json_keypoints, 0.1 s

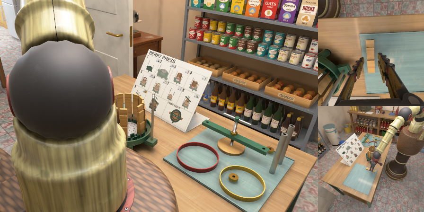R 490 594 69, 17 -2 -98, 12 99 0, 44. Base. Camera -144 -268 678, 72 50 -48, 59 -81 4
{"arm": {"points": [469.1, 596.2, 186.9, 485.9, 562.0, 68.7, 493.4, 625.7, 68.7]}, "base": [0.0, 0.0, 0.000]}

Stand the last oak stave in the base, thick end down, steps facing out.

{"arm": {"points": [469.7, 595.2, 169.7, 486.5, 560.9, 51.5, 494.0, 624.6, 51.5]}}
